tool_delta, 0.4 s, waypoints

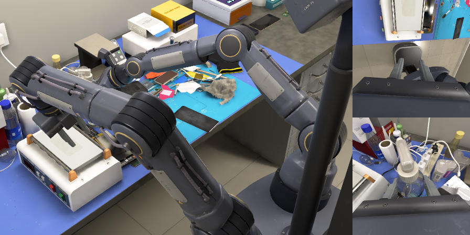R -283 966 1282, -79 59 17, 21 0 98, 56. L -237 812 906, 30 93 22, 70 -37 62, 37. Camera 1847, 0 64 77, 100 -1 0

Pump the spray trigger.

R468464419525501482490 L553561534469498505463
